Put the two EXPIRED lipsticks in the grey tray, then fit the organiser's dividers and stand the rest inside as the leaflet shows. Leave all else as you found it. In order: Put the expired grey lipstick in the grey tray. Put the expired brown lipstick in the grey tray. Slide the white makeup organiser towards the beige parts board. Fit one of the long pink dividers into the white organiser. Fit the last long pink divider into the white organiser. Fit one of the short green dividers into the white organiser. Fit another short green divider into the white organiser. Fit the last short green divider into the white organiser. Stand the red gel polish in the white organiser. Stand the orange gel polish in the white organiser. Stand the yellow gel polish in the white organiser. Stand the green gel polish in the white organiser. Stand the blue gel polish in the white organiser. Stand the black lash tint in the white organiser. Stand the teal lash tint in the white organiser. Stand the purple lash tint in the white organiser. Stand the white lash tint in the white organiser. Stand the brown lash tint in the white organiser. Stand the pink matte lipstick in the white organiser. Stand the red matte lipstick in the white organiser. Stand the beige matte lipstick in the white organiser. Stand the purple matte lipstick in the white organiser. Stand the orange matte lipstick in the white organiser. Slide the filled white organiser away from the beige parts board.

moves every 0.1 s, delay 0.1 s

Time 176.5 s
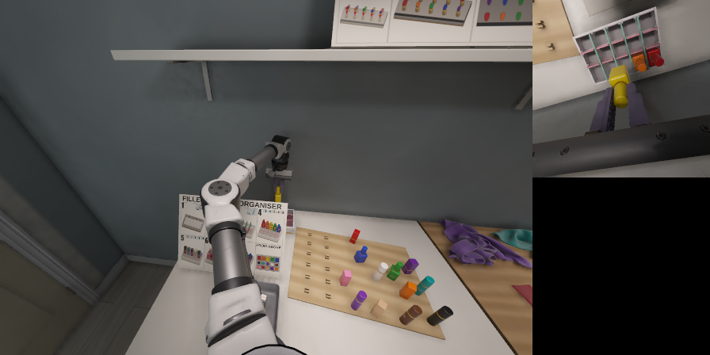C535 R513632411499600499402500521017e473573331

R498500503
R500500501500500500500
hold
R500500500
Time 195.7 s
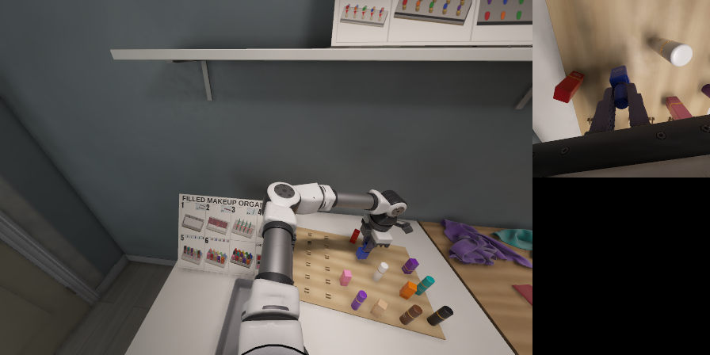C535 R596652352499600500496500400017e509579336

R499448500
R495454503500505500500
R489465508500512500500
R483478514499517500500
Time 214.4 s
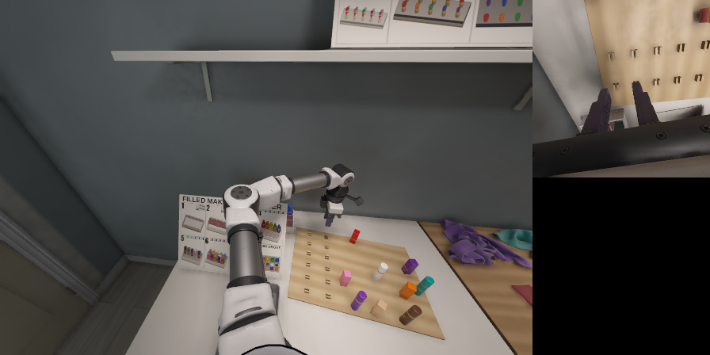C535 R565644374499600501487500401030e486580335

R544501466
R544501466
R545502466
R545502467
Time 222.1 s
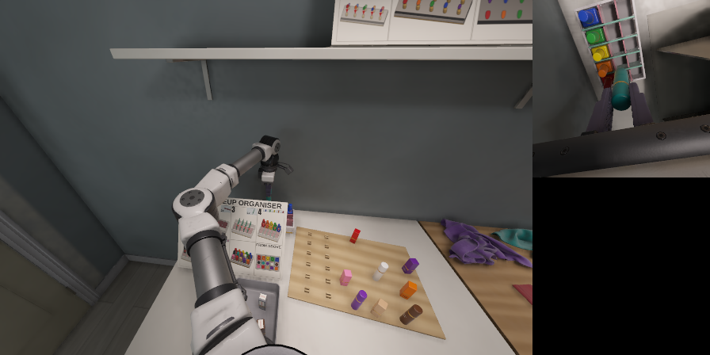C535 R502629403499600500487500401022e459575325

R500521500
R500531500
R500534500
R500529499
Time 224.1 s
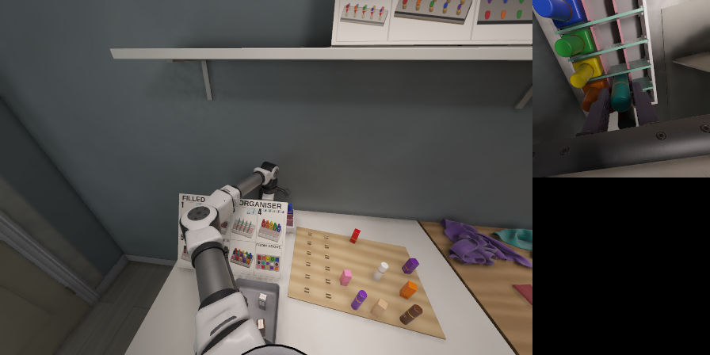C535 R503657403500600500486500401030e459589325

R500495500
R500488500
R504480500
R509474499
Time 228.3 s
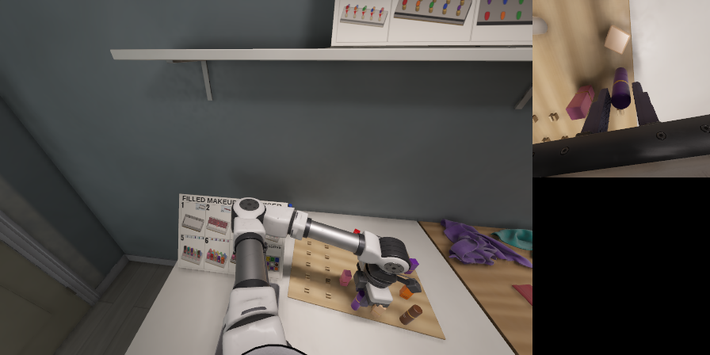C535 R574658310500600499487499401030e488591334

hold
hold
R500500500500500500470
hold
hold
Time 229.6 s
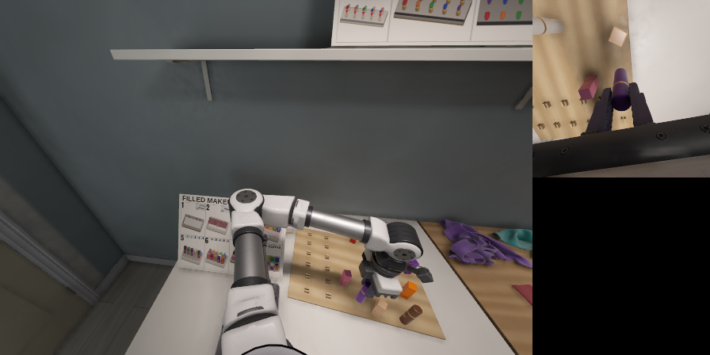C535 R574641311500600500487500401023e488584335

R487462527e483486496
R480475540e474492494
R477487548
R476495550
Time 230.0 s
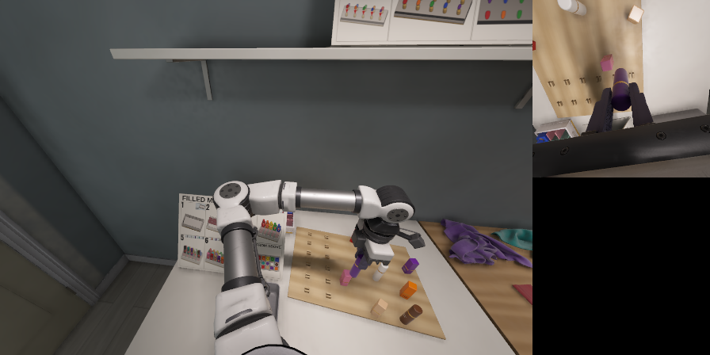C535 R567626324500600499487499401023e480577333

R475500550
R475502551
R476503551
R476503550
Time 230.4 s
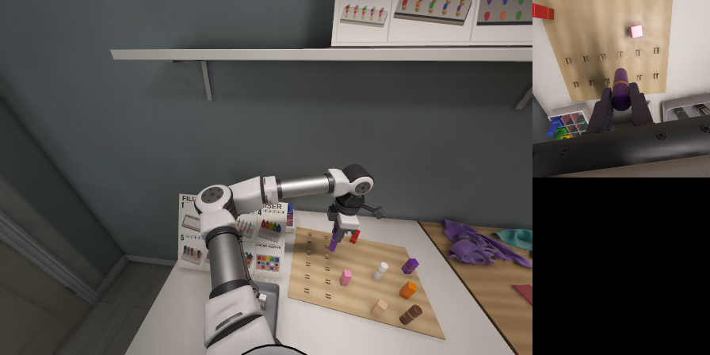C535 R557626346500600499487499401023e470577330

R476502550
R476502550
R476503550
R476503550
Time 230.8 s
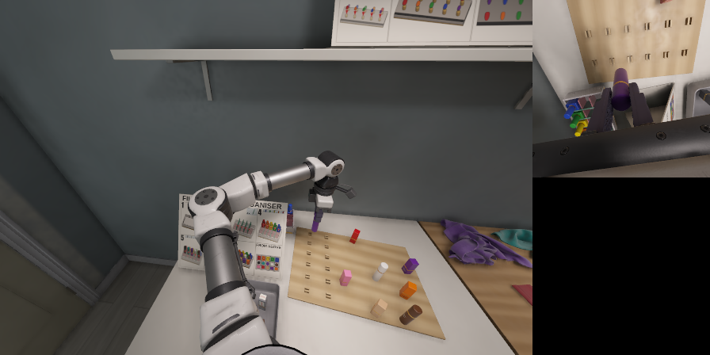C535 R546627368500600499487499401023e467577329

R476502550
R475502549
R470503545
R464503540
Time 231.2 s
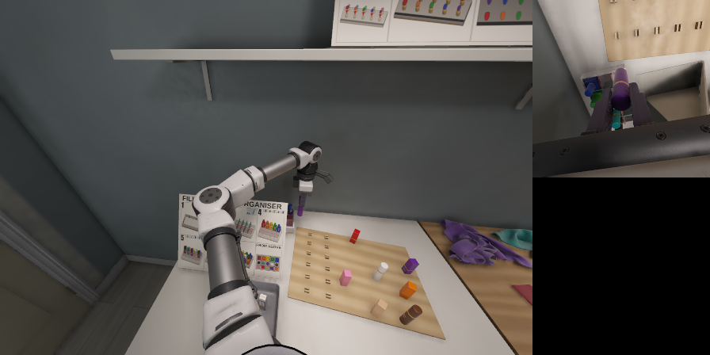C535 R535629390500600499487499401023e469577330

R458502530e493503497
R455501520e486504494
R462501511
R473500506
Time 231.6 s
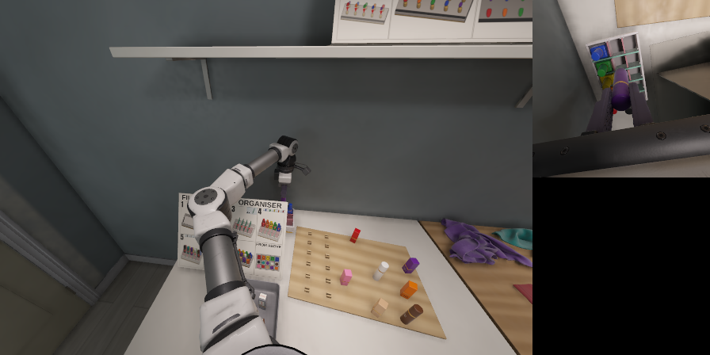C535 R517628401500600500488500401023e466577329

R486501502
R494500501
R498500500
R499500500
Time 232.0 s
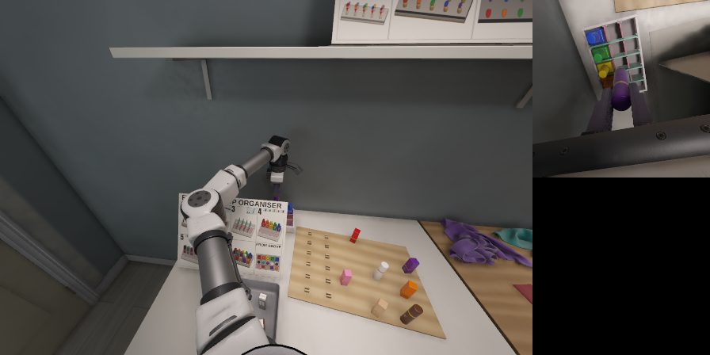C535 R511629402499600500487500401023e463577327

hold
hold
R500510500
R501521500
R501530500
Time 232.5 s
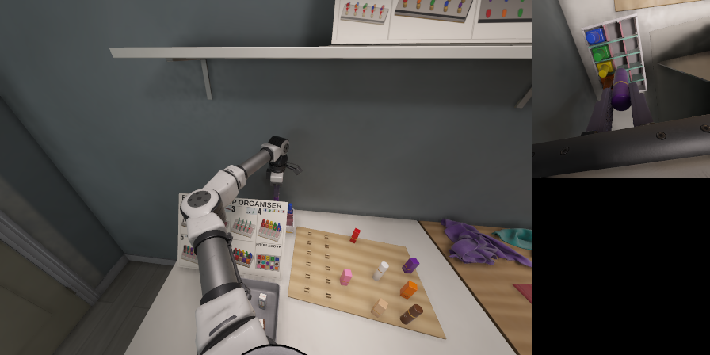C535 R511630402499600500487500401023e463578327

R501533500
R500529500
R500522500
R500519500
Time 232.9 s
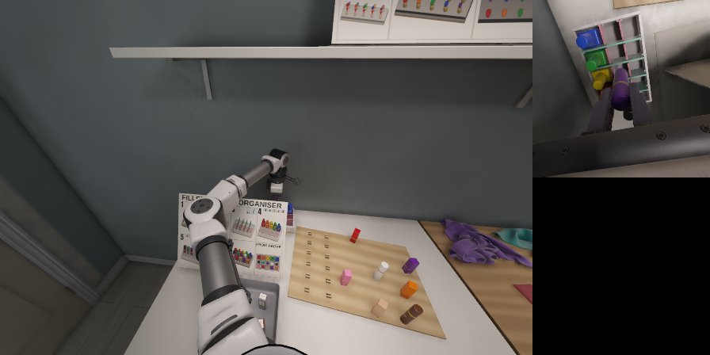C535 R511643402499600500487500401023e463584327

R500519500
R500520500
R500519500
R500515500
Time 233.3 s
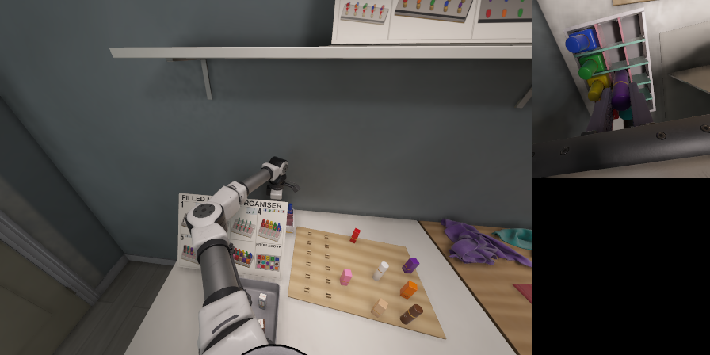C535 R511652402499600500487500401023e463589327

R500510500
R500505500
hold
hold
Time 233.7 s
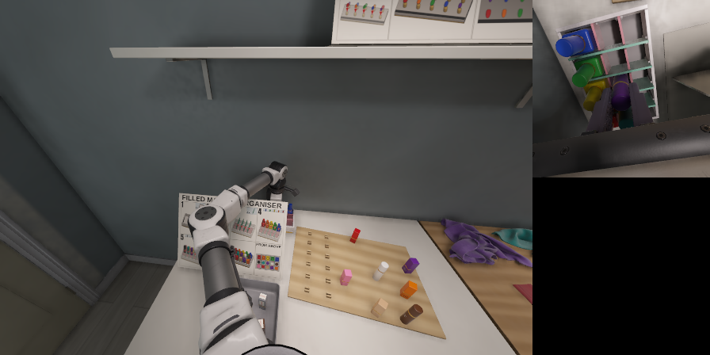C535 R511656402499600500487500401023e463591327

R500502500500500500514
R500502500500500500508
hold
hold
R500495500
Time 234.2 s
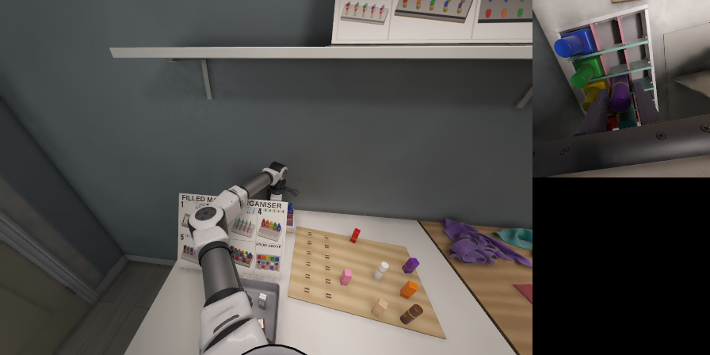C535 R511657402499600500487500401031e463591327

R500488500
R503480499
R508474497
R519472493
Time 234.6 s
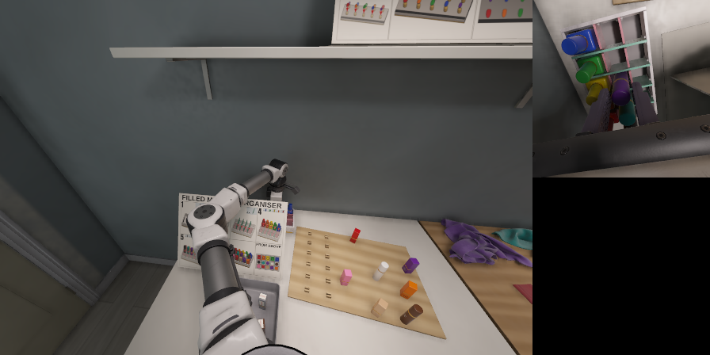C535 R512652402500600500487500401031e463589327

R534475489
R545484484
R550494481
R551500477e521504508
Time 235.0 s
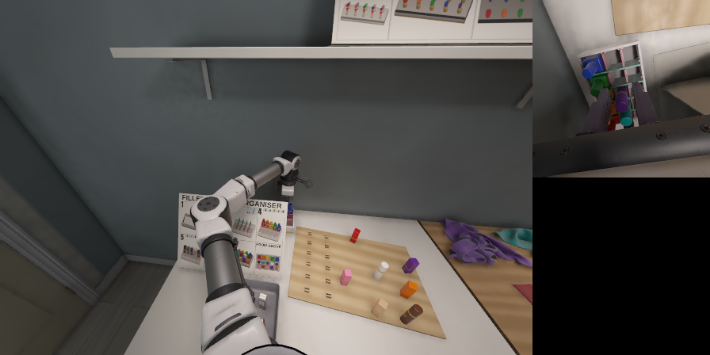C535 R525642397499600500487500401031e467583329

R549502473
R546502469
R543503466
R542502464
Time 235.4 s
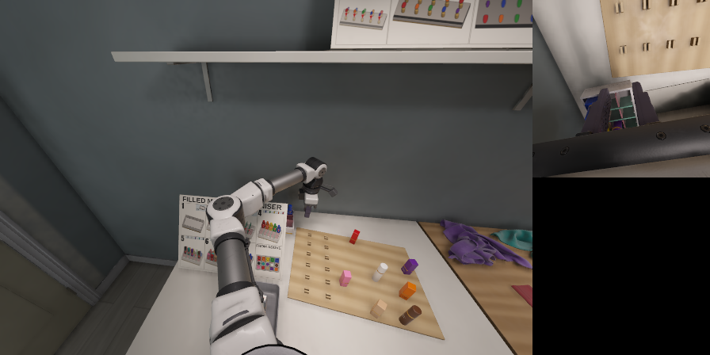C535 R546644386499600500487500401031e475586332

R541502463
R541502462
R541502462
R541502462
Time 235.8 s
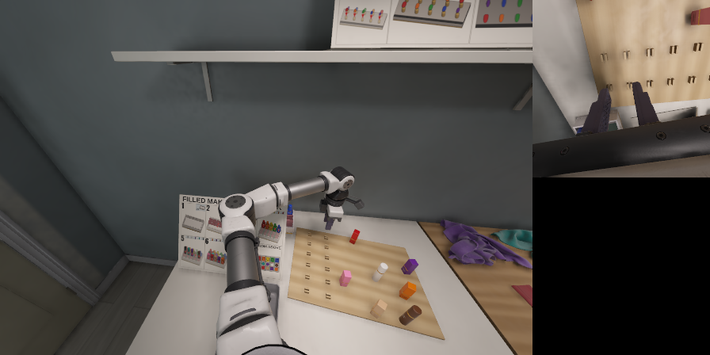C535 R564645370499600500487500401031e482587334

R541502462e527504504
R541502462e529507503
R541502462
R540501463
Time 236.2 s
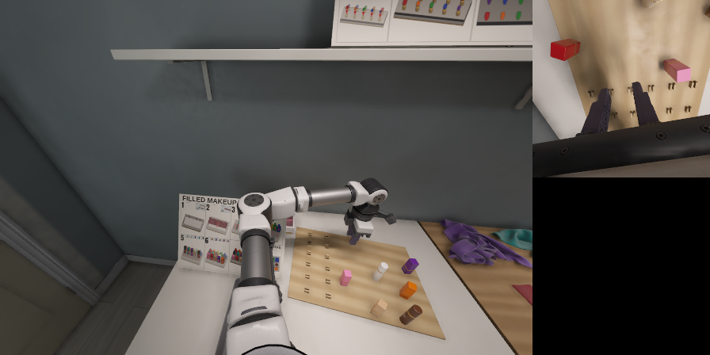C535 R582645353499600500487500401031e495588335

R539501464
R534501469
R525501477
R515501486
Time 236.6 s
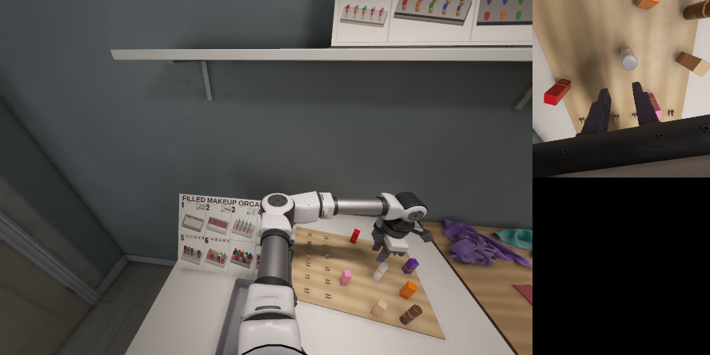C535 R599645338499600500487500401031e509588335

R507501493
R503500497
hold
hold
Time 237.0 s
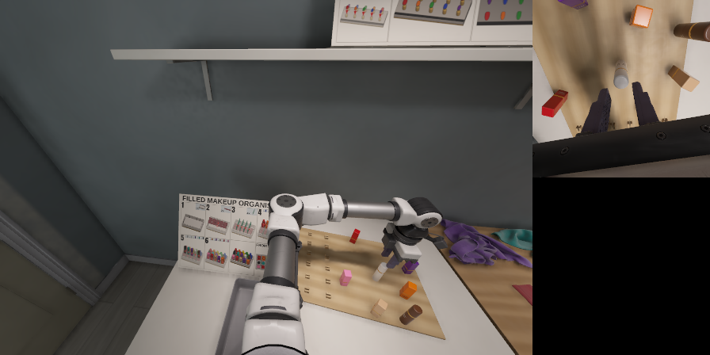C535 R603646334500600500487500401031e514588335

hold
R500507500
R501515500
R501521500
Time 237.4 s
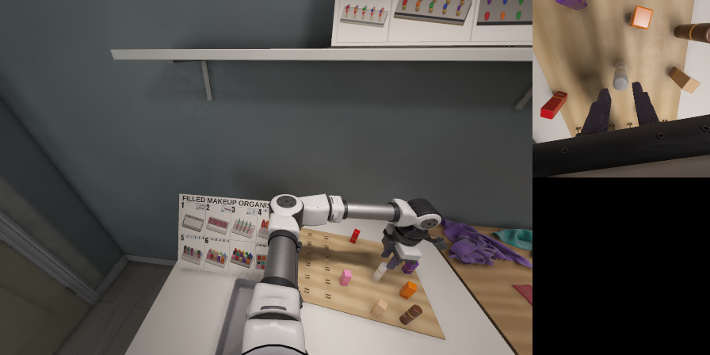C535 R603648334500600500487500401031e514589335

R500522500
R500519500
R500515500
R500510500
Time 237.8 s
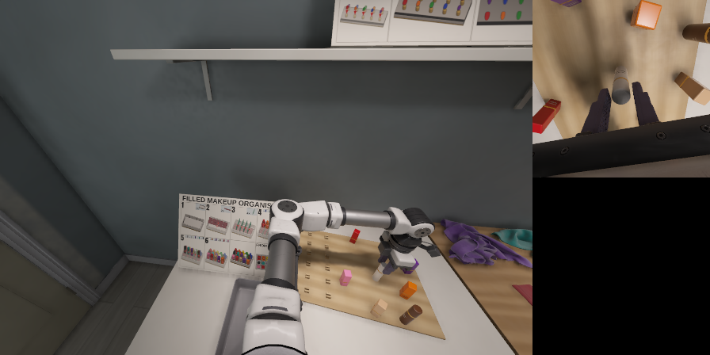C535 R603656334500600500487500401031e514593334

R500505500
R500502501
hold
hold
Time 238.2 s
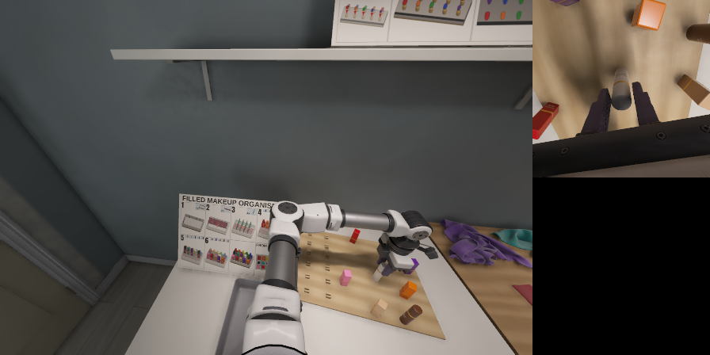C535 R603658334500600500487500401031e514594334

hold
R500500500500500500470
hold
hold
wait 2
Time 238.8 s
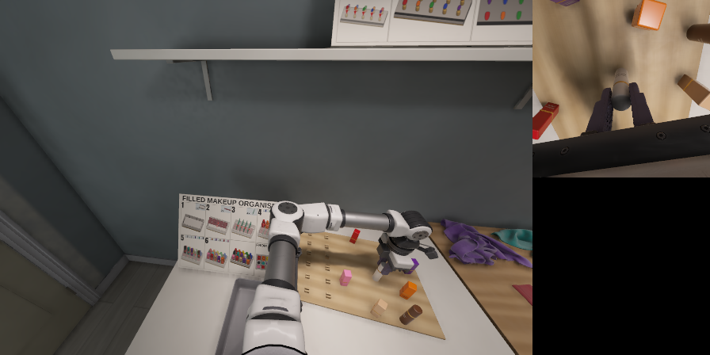C535 R603658334500600500487500401023e514594334

hold
R500495499
R500486499
R499473500
R500460500
R500451500e501480501
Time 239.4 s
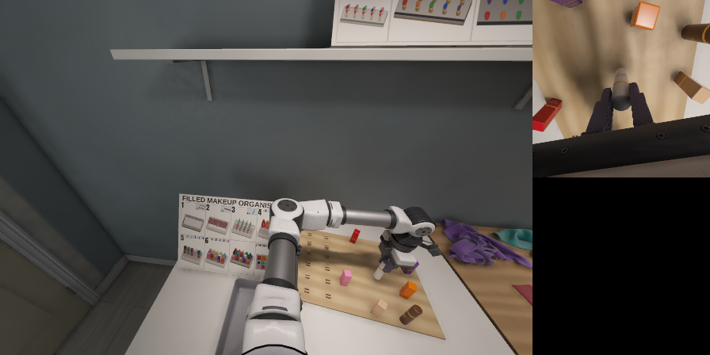C535 R603652334500600500487500401022e514591335

R500447499
R492453506
R479464517
R468477526
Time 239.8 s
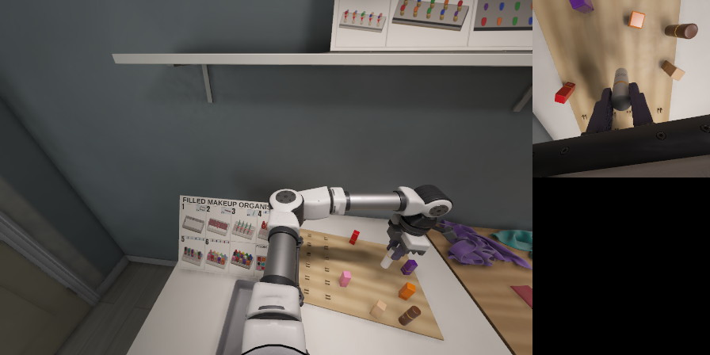C535 R602633335500600500487500401022e513583335

R461490531
R458499533
R458503534
R458503534
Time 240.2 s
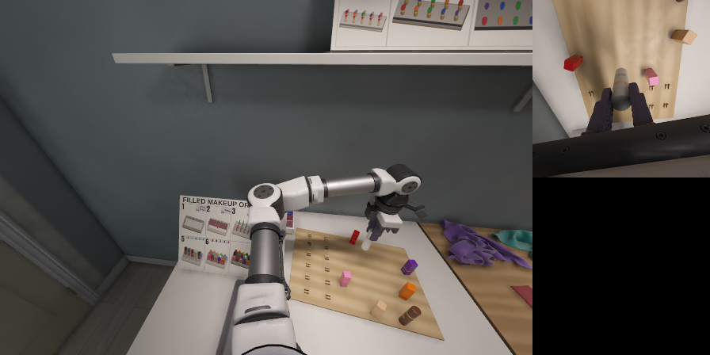C535 R586627347500600500487500401022e498580336

R458503534
R458503534e471504495
R458503534e472504494
R458502534e475503494
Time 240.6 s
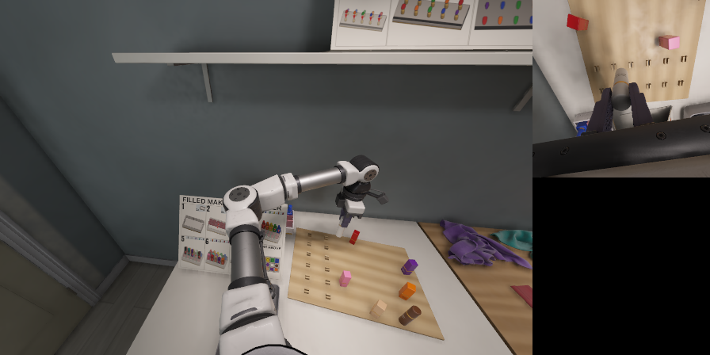C535 R568627362500600500487500401022e484580334

R459501534
R458503533
R458503533
R458503534
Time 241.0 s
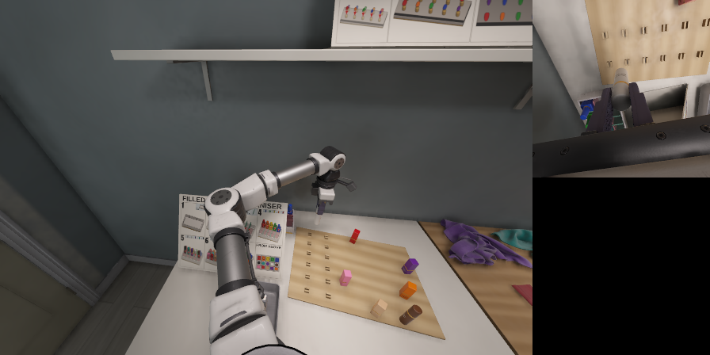C535 R550628377500600500487500401022e473581332

R459503534
R459503533
R460502532500501500500
R466502527
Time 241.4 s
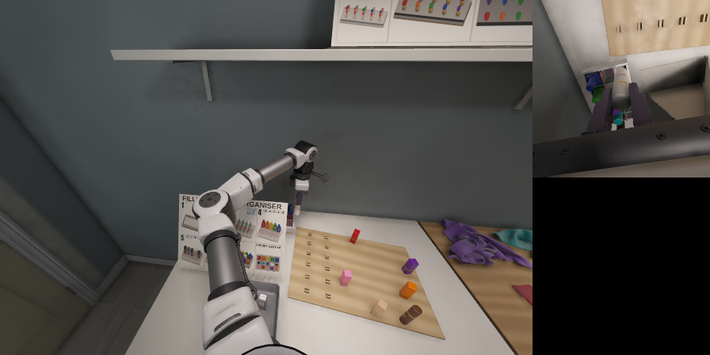C535 R531629391500600499487499401022e468580329

R475501520
R485501512
R493500506
R497500503
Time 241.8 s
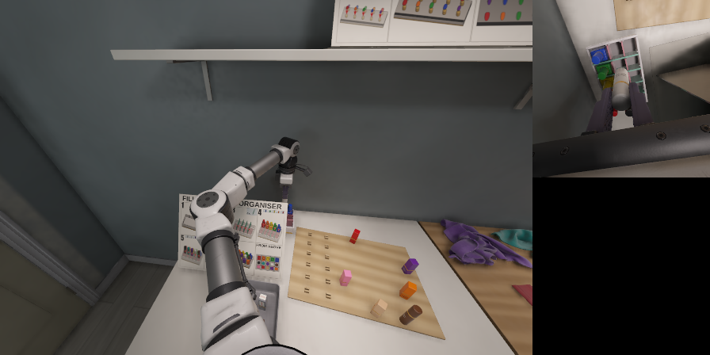C535 R520630401500600499486499401022e467580329

hold
hold
hold
R501510499
